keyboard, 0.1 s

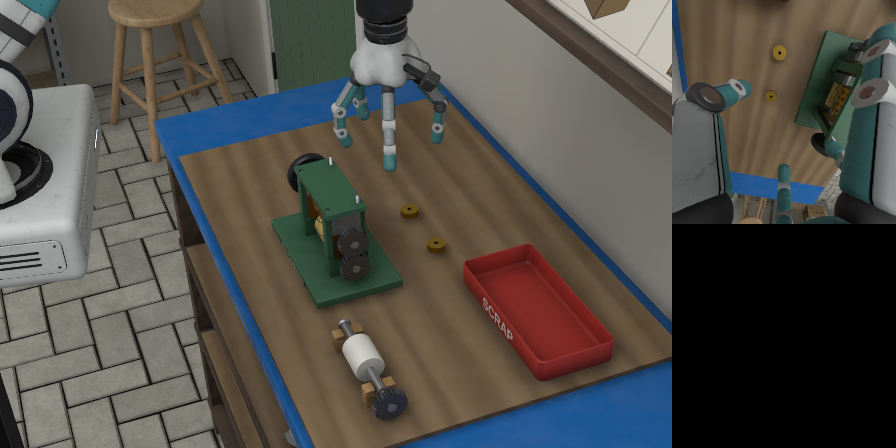R 31 807 1360, 1 100 0, -94 1 34, 116, tips 0 -69 147, 113 -37 129, 38 53 147, -38 52 146, -112 -36 129. Base. Camera 986, -3 58 81, 100 6 0

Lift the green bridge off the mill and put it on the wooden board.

> a8 r6 s5 e12 x11 thumb 0 3 0 middle 1 2 0 ring 2 -3 0
